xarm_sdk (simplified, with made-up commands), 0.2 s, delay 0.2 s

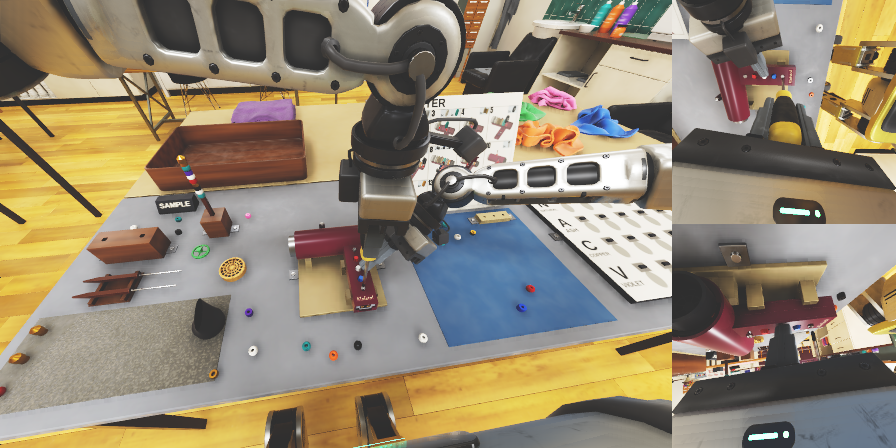R 355 -106 74, -18 69 -70, -97 -25 0, 0. L 307 -85 214, 0 0 -100, -98 21 0, 29. Base. Head -8 47. Camera 118 -11 455, 68 -9 -73, -13 -99 0
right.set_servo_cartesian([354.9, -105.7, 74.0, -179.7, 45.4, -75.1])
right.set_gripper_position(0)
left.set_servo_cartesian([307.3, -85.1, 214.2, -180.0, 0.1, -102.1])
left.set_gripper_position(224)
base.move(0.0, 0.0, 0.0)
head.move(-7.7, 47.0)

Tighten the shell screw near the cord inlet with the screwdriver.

right.set_servo_cartesian([354.8, -105.8, 71.2, -179.9, 45.1, -75.1])
left.set_servo_cartesian([305.6, -88.9, 214.0, -180.0, -0.1, -46.3])
left.set_gripper_position(151)
base.move(-0.1, 0.0, 0.0)
